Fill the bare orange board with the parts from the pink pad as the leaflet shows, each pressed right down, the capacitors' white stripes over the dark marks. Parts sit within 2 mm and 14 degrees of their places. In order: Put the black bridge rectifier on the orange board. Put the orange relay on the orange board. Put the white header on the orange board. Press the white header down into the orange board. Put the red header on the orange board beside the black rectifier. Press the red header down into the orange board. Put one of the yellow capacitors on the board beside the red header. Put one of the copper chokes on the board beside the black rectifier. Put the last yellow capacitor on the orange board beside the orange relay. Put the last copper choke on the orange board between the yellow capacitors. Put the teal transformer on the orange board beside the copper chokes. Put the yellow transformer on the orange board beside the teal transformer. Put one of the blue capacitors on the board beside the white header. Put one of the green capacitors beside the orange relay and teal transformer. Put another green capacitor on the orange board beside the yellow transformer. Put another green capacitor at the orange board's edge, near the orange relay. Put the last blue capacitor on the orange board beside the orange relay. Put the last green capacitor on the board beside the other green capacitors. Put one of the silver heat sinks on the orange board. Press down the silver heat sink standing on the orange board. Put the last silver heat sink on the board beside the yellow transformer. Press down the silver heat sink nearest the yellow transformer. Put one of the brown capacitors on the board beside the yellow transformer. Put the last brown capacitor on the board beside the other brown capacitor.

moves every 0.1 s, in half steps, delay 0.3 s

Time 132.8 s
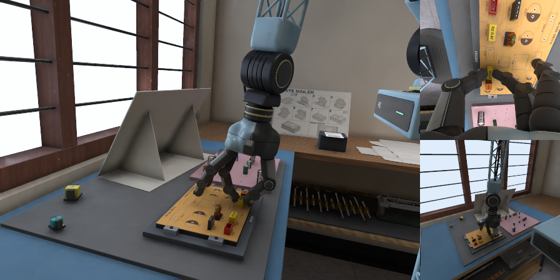C513 R520563399491600503405490530007t500483676i530595676m500514678r470595676e554382402

Rm500492497
R500504500t500506498i500500499m500491497r500500501
R500506500i500499501r500499501
Rr500498501
R500500500t500504498i500499501m500493497r500499500
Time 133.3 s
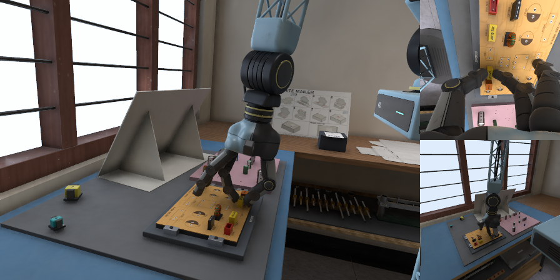C513 R520563399491600503405490530007t500483676i530596675m500514678r470596675e554382402

Rt500501499i500499500m500498499r500501500
Rt500499500i500500499m500501500r500502499
hold
Rt500499500m500501500
Rt500499500m500501500
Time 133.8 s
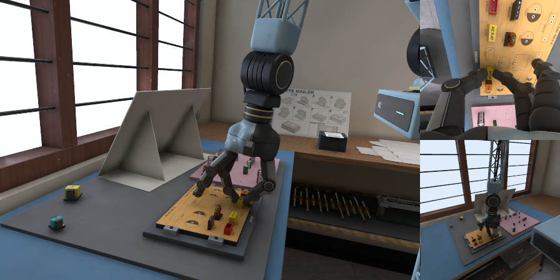C513 R520563399491600503405490530008t500483675i530595676m500515678r470596676e554382402

Rt500496500i500502499m500503500r500502499
Rt500494500i500511495m500505500r500510495
Rt500495500i500519490m500504500r500518489
Rt500497500i500517490r500518489
R500498500t500500501i500515489r500516489
R500490500t500501500i500511491r500511492
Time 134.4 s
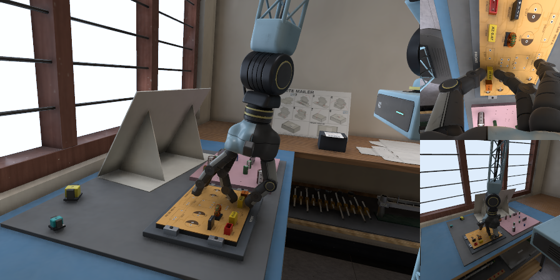C513 R520564399491600503405490530017t500478676i530602672m500519678r470603673e554382401

R500480504i500509493r500506494
R495466517
R488456538m500499500r500503498
R474458571
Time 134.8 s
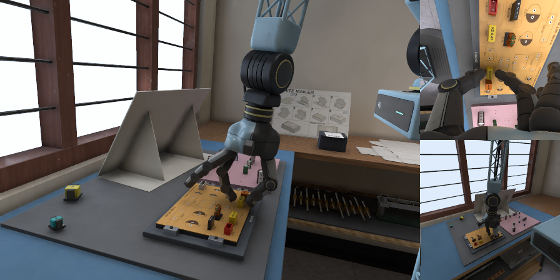C513 R520562399491600503405490530020t500477676i530621660m500521678r470621660e554382402

R464472602e511488590
R457486621e498500584
R455496624e491508577
R455504624e487516575
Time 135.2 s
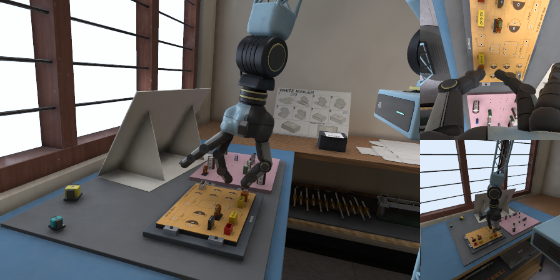C513 R516554409490599503405490530019t500478676i530624657m500520678r470625657e559376413

R455510624e486524579
R457516621500500500500
R461522616
R468522593500502500500
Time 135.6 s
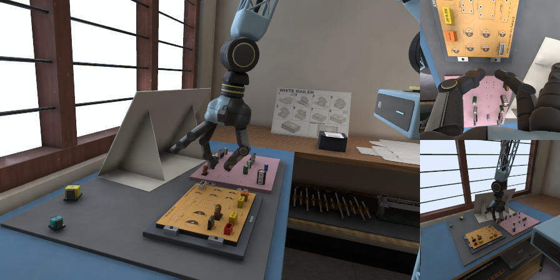C513 R507554434491600502405491530019t500478676i530624657m500520678r470625657e558377430

R478516560
R488506528
R496502509
hold
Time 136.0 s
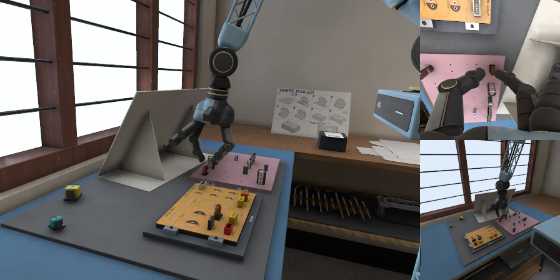C513 R499558455492600502405492531019t500478676i530624657m500520678r470624657e555384447

hold
hold
R499508497
R499520497
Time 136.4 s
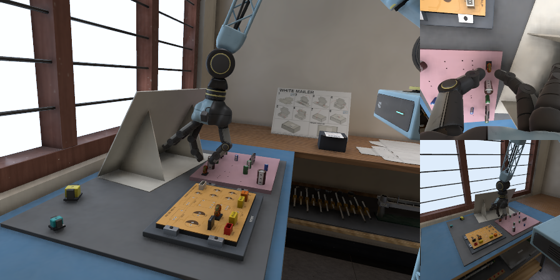C513 R499559457492600502405491531019t500478676i530624657m500520678r470624657e554385450

R499528497
R498526499
R500520500
R500512500t500502500m500498500
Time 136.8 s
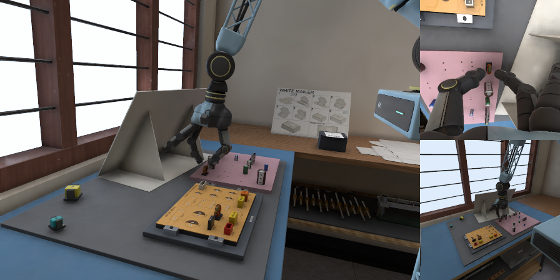C513 R498561457491600502405491531019t500478676i530624657m500520678r470624657e553386449

R500506500t500505500m500495500
hold
Rt500505500m500495500
Rt500502499m500497499
